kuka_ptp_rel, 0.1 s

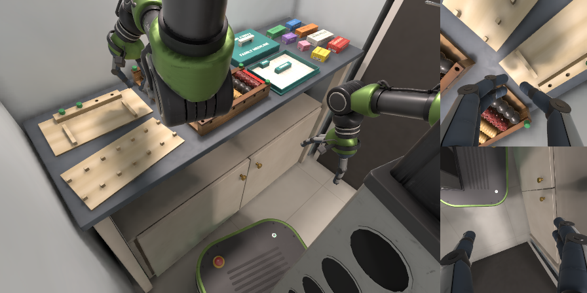R joints -5 -31 92 0 -89 0, 176 -211 725, 21 2 -98, 97 10 21, 126, tips 0 -75 146, 12 74 147, -12 74 147. L joints -4 7 87 -36 -78 -112, 539 249 892, -1 -1 -100, 49 87 -1, 19, tips 0 19 146, 12 -17 146, -12 -17 146. Torso joints 756. Base. Camera -121 314 1350, 57 -31 -76, -43 -90 5

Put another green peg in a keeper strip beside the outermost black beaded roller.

L: PTP_REL {A1 2.96, A2 1.16, A3 -1.52, A4 0.88, A5 1.97, A6 -2.35}
L: GRIP(19.7)
